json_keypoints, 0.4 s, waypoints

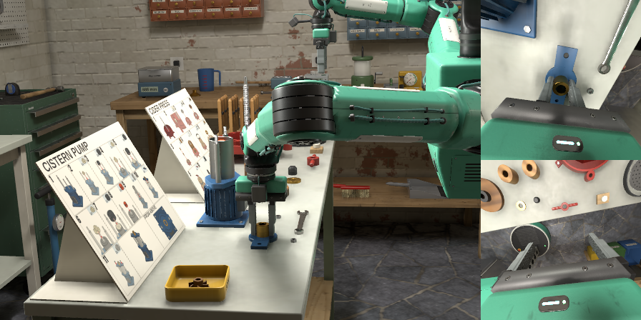R 431 -546 321, 0 0 -100, 0 -100 0, 110. L 526 149 23, 0 1 -100, -100 -1 0, 30. Base. Camera 294 1576 521, 19 -96 -23, -98 -18 -4
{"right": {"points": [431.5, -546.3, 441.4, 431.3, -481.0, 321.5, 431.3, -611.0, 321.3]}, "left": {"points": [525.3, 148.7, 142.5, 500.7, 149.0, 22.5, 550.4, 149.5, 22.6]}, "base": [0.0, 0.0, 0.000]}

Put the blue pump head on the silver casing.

{"right": {"points": [431.6, -546.1, 441.3, 431.3, -481.0, 321.4, 431.3, -611.0, 321.3]}, "left": {"points": [531.5, 140.2, 202.6, 521.4, 140.8, 82.6, 542.6, 141.0, 82.7]}}
